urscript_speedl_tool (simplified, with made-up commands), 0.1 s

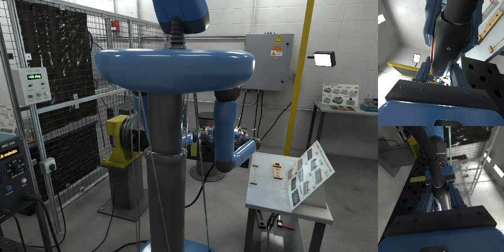R 235 541 1410, -74 7 67, -7 -100 2, 39. L 261 542 1480, 99 -8 10, 9 100 -3, 46. Base. Camera 791, 0 31 95, 100 -1 0

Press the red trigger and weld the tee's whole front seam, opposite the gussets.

right: speedl(in_tool([0.000, 0.000, 0.000, 0.00, 0.00, 0.00]), a=5)
right: rq_move(176)
left: speedl(in_tool([0.005, 0.002, 0.006, 0.00, 0.00, 0.00]), a=5)
left: rq_move(154)
set_base([0.000, 0.000, 0.00])
